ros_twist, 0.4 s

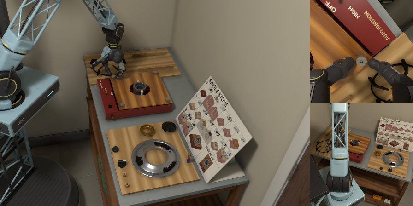R 306 535 104, 1 0 -100, -99 17 -1, 28, tips 0 -27 176, 30 125 157, 0 24 178, -30 125 157. Base. Camera 999 -851 1247, -23 72 -65, 93 37 8

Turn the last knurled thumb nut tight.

twist: {linear: {x: 0.001, y: -0.001, z: -0.005}, angular: {x: -0.03, y: 0.00, z: 1.82}}
gripper: {position: 0.024}
thumb: {thumb_x: 0.000, thumb_y: 0.009, thumb_z: 0.000}
index: {index_x: 0.000, index_y: 0.000, index_z: 0.000}
middle: {middle_x: 0.000, middle_y: -0.006, middle_z: 0.000}
ring: {ring_x: 0.000, ring_y: 0.000, ring_z: 0.000}
cmd_vel: {linear: {x: 0.000, y: 0.000}, angular: {z: 0.000}}
